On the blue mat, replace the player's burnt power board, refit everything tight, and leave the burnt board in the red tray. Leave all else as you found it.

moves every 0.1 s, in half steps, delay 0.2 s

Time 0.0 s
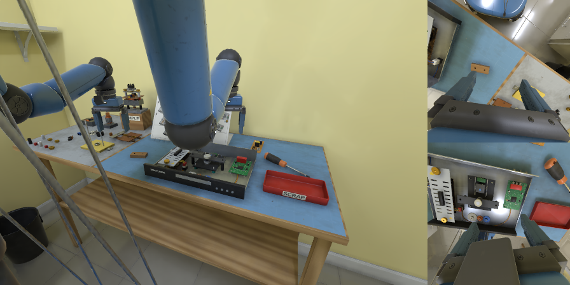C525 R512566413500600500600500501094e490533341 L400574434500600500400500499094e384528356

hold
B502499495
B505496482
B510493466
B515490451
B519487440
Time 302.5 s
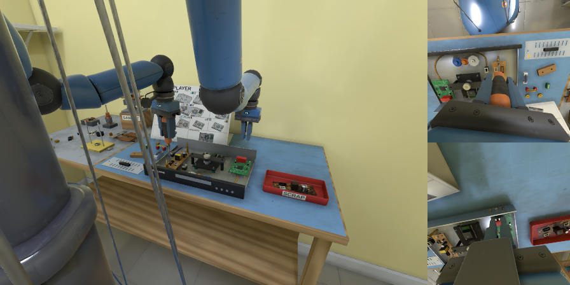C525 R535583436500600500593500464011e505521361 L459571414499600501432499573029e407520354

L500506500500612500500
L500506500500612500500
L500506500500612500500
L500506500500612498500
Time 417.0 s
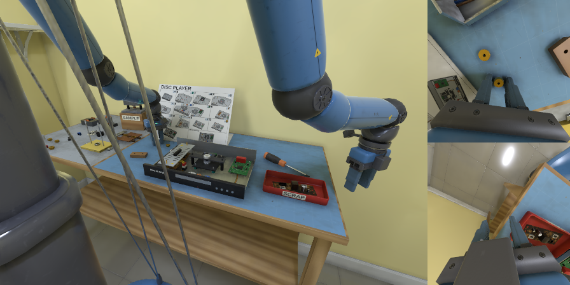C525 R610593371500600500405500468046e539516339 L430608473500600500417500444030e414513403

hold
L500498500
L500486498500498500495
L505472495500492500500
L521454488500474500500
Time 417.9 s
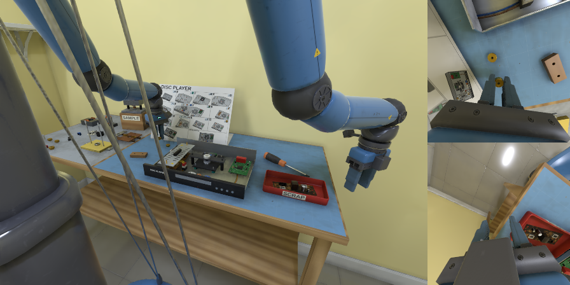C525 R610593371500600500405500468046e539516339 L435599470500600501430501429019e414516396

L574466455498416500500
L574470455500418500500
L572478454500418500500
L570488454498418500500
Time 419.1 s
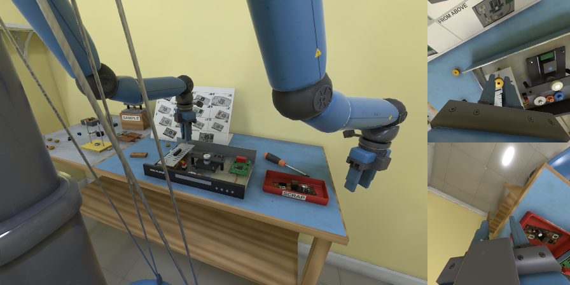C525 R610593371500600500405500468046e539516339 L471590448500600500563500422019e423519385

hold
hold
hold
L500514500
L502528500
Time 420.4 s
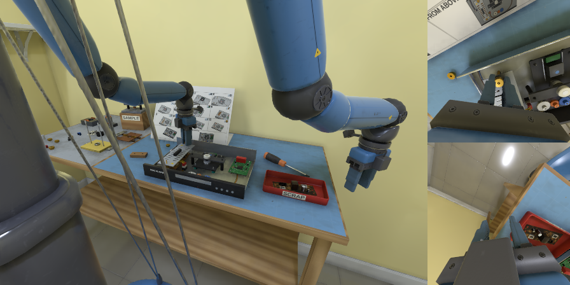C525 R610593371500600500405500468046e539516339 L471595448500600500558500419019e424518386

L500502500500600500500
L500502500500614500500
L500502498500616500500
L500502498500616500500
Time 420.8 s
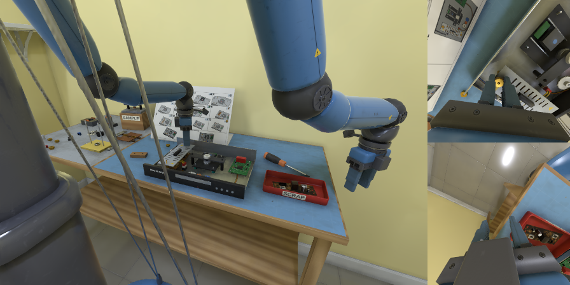C525 R610593371500600500405500468046e539516339 L471595448500600500505500400019e424518386

L500502498500616500500
L500502498500616500500
L500502498500616500500
L500502498500616500500
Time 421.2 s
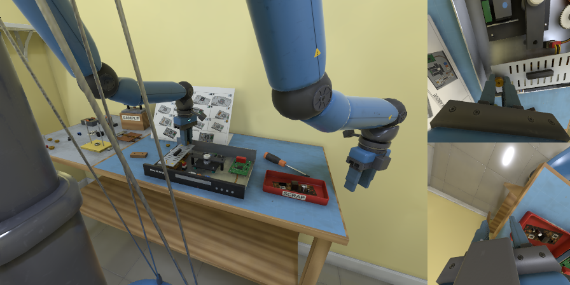C525 R610593371500600500405500468046e539516339 L471595448500600501420500440019e423519386

L500502498500616500500
L500502498500616500500
L500502498500616502500
L500502498500616502500
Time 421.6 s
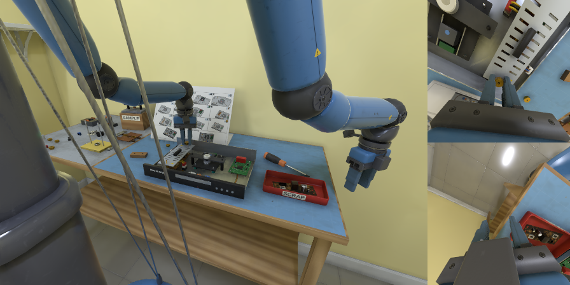C525 R610593371500600500405500468046e539516339 L471595448500600500402500522019e423519386

L500502498500616500500
L498502498498616500500
L498502498500616500500
L498500498500616500500
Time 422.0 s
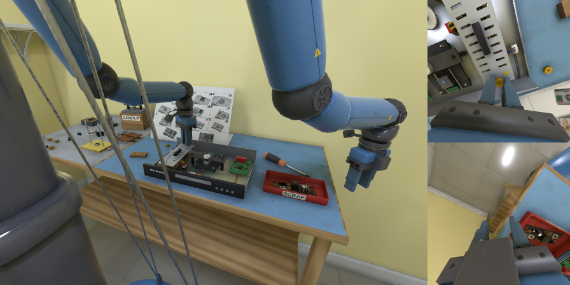C525 R610593371500600500405500468046e539516339 L471595448500600500444500583019e423519386

L498500498500616502500
L500500500500616502500
L500500500500614500500
L500500500500614500500
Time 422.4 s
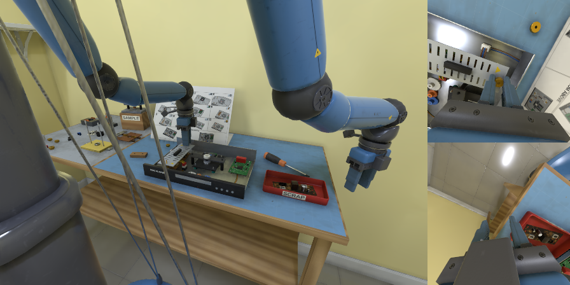C525 R610593371500600500405500468046e539516339 L471595448500600500538500592019e424518386

L500500500500614500500
L500500500500614500500
L500500500500616500500
L500500500500616500500
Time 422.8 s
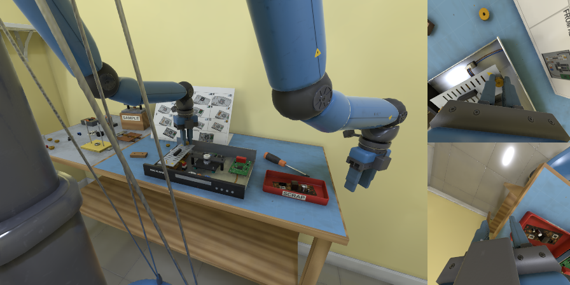C525 R610593371500600500405500468046e539516339 L471595448500600500595500531018e424518386

L500500500500606500500
L500500500500566500500
L500500500500524500500
hold
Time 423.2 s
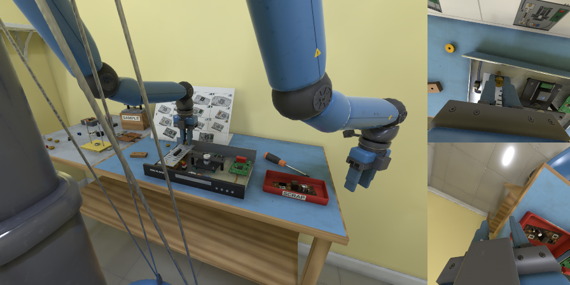C525 R610593371500600500405500468046e539516339 L471595448500600500592500461018e424518386

hold
L500500500500492500510
L500500500500478500507
L500500500500440500500
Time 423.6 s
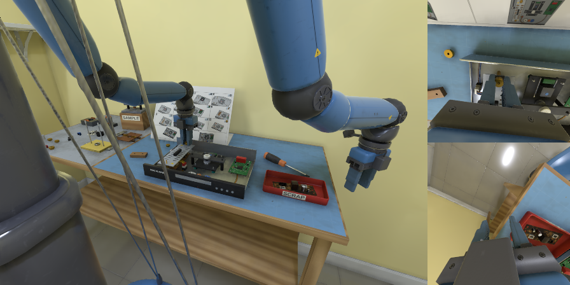C525 R610593371500600500405500468046e539516339 L471595448500600500592500460018e424518386

L500500500500404500500
L500500500500386500500
L500500500500382500500
L500500500500384500500
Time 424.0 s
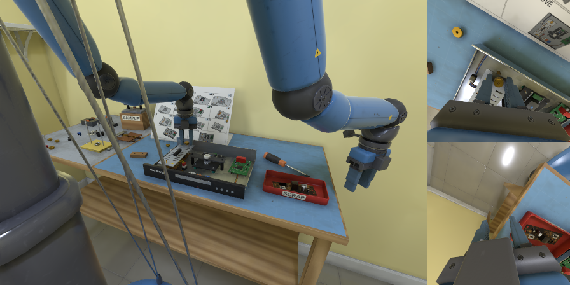C525 R610593371500600500405500468046e539516339 L471596448500600500599500512028e424518386

L500500500500384500500
L500500500500384500500
L500498500500384500500
L500498500500384500500
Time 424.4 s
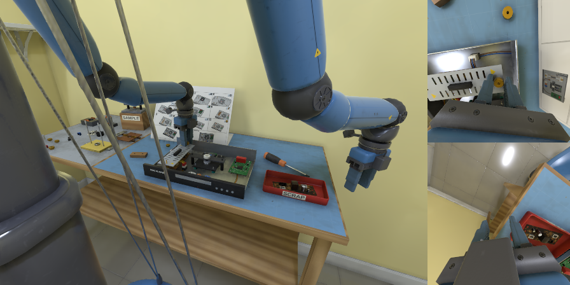C525 R610593371500600500405500468046e539516339 L471596448500600500544500590025e424518386

L498500498500382500500
L498500498500382500500
L500500500500384500500
L500500500500384500500
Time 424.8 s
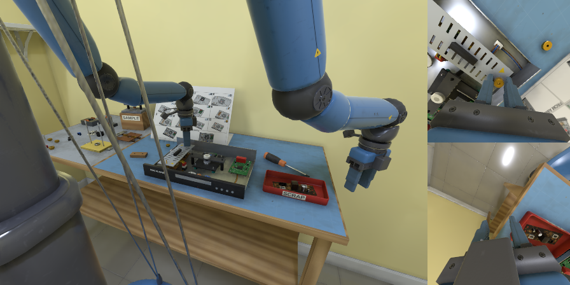C525 R610593371500600500405500468046e539516339 L471596448500600500469500595025e424518386

L500500500500382500500
L500500500500382500500
L500498500500384500500
L500498500500384500500
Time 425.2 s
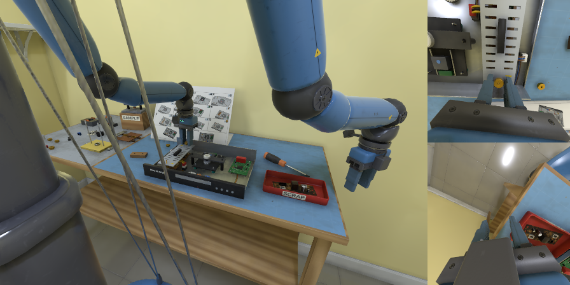C525 R610593371500600500405500468046e539516339 L471596448500600500407500536025e424518386

L500500500500384500500
L500500500500384500500
L500500500500384500500
L500500500500384500500
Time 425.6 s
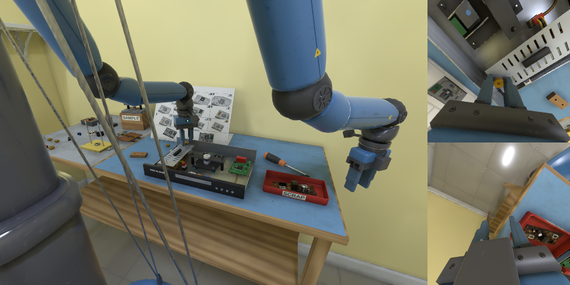C525 R610593371500600500405500468046e539516339 L471596448500600500413500451025e424518386

L500500500500382500500
L500498500502382500500
L498498500502384500500
L498500498500384500500
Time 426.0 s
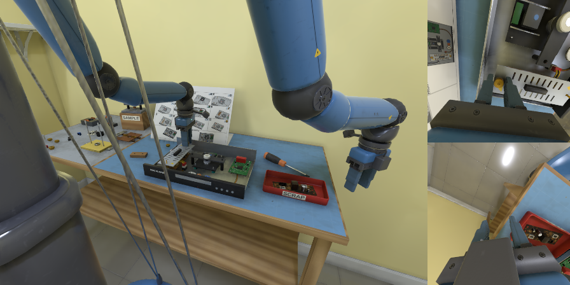C525 R610593371500600500405500468046e539516339 L471596448500600500483500401025e424518387

L500500500500392500500
L500500500500432500500
L500500500500476500500
hold
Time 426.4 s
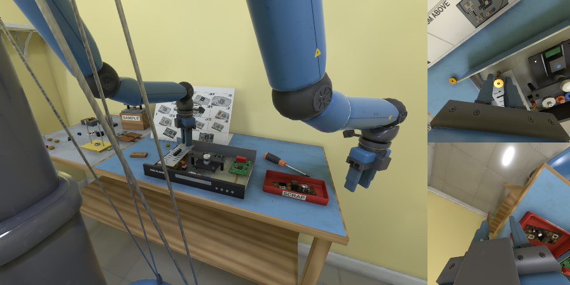C525 R610593371500600500405500468046e539516339 L471596448500600500559500419025e424518386

L500498500
L500498500500502500489
L500500500500506500500
L500500500500512500500
L500500500500520498500
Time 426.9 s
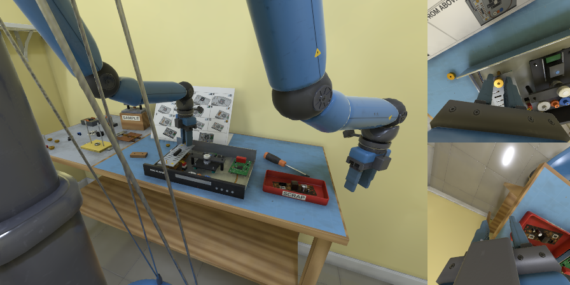C525 R610593371500600500405500468046e539516339 L471596448500600500562500422025e424518386

L500498500500534498500
L498500498500566500500
L498500498500598500500
L498500498500612500495
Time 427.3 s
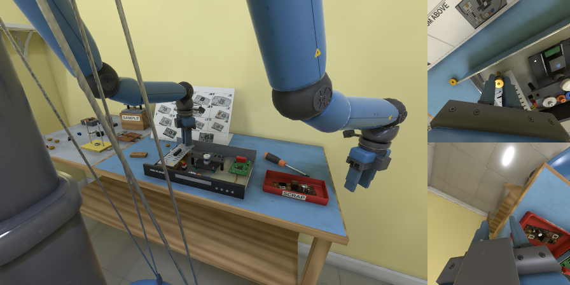C525 R610593371500600500405500468046e539516339 L471596448500600500543500410019e424518386

L500500500500614500500
L500500500500614500500
L500500500500614500500
L500500500500614500500
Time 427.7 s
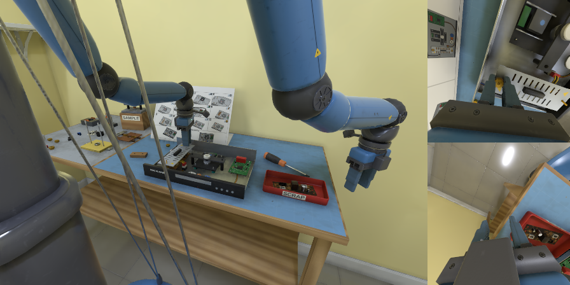C525 R610593371500600500405500468046e539516339 L471596448500600500472500404019e424518386

L500498500500614500500
L500498500500616500500
L500498500500616500500
L500498500500614500500
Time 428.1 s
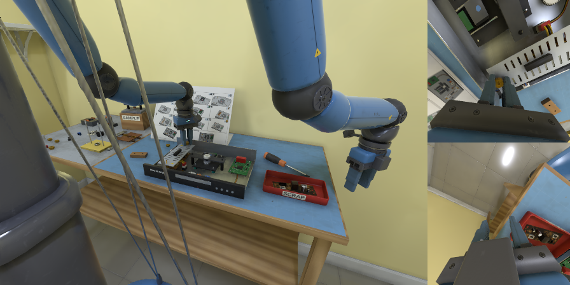C525 R610593371500600500405500468046e539516339 L471596448500600500409500459019e424518386

L500498500500614500500
L500498500500614500500
L500498500500614500500
L500498500500616500500
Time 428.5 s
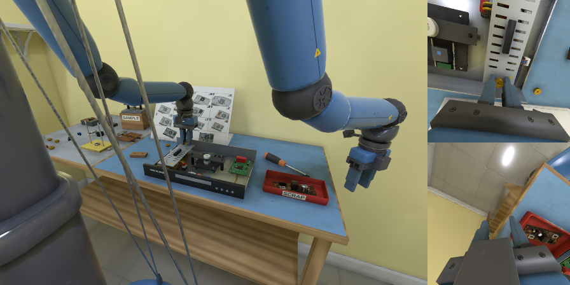C525 R610593371500600500405500468046e539516339 L471596448500600500410500543019e424518386

L500498500500616500500
L500498500500614500500
L500498498500614500500
L500498498500614500500
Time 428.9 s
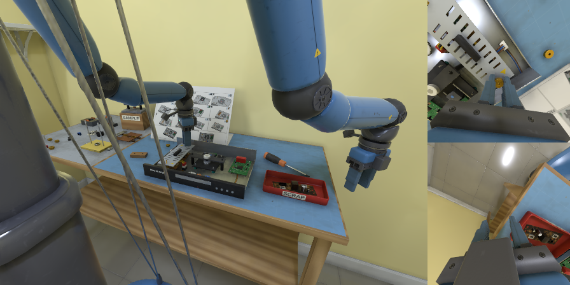C525 R610593371500600500405500468046e539516339 L471596448500600500475500597019e424518386

L500498498500614500500
L500498498500616500500
L500498498500616500500
L500498498500614500500
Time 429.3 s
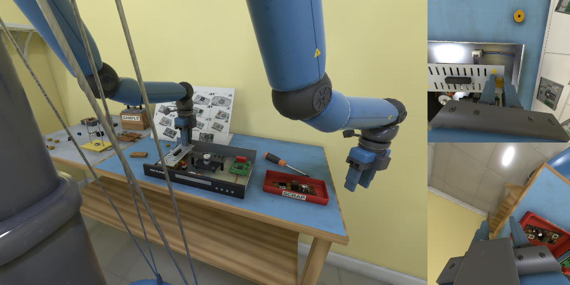C525 R610593371500600500405500468046e539516339 L471596448500600500566500575019e424518386

L500498498500614500500
L500498498500614500500
L500498498500606500500
L500498498500568500500
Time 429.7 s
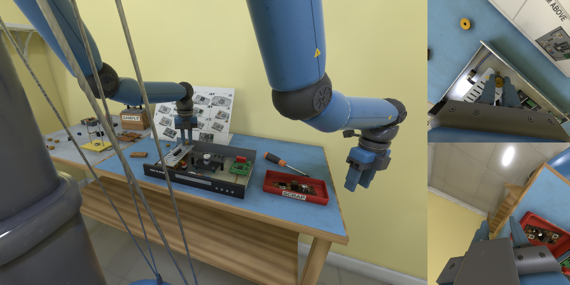C525 R610593371500600500405500468046e539516339 L471596448500600500600500509019e424518386

hold
hold
L500498498500500500500
hold
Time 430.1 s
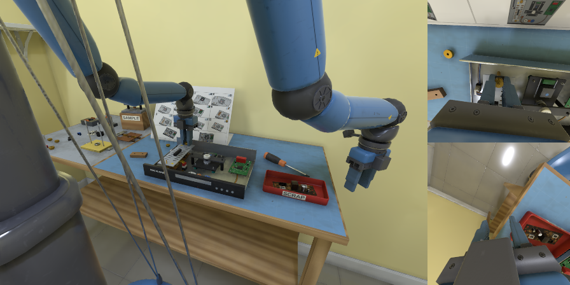C525 R610593371500600500405500468046e539516339 L471596448500600500591500459019e424518386

L500498498500498500510
L500498498500490500507
L500498498500478500500
L500498498500440500500
L498498498500402500500
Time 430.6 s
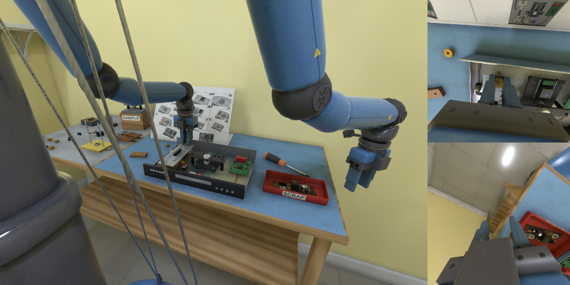C525 R610593371500600500405500468046e539516339 L471596448500600500593500463019e424518386

L498500500500386500500
L500500500500382500500
L500500500500382500500
L500500500500384500500
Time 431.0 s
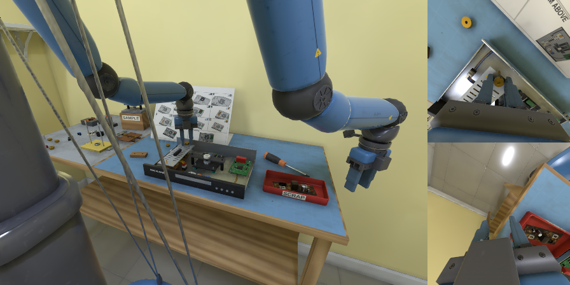C525 R610593371500600500405500468046e539516339 L471596448500600500594500533026e424518386

L500500500500384500500
L500498500500384500500
L500498500500382500500
L498500500500382500500
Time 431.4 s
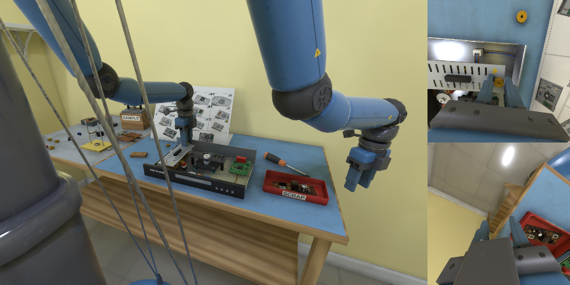C525 R610593371500600500405500468046e539516339 L471596448500600500534500594026e424518386

L498500500500384500500
L500500500500384500500
L500500500500384500500
L500500500500382500500
